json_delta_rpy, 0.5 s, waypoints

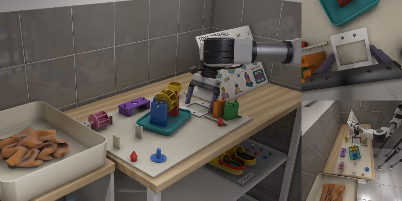R 683 20 23, 4 35 -94, 99 -12 0, 107. Base. Camera 28 1183 590, 57 -73 -38, -78 -62 2

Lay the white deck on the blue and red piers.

{"arm": {"position": {"x": 6.6, "y": 43.4, "z": 109.1}, "rotation": {"roll": -0.1, "pitch": -0.1, "yaw": 5.0}, "grip": 0.92}, "base": {"forward": 0.0, "left": 0.1, "turn_left": 0.0}}
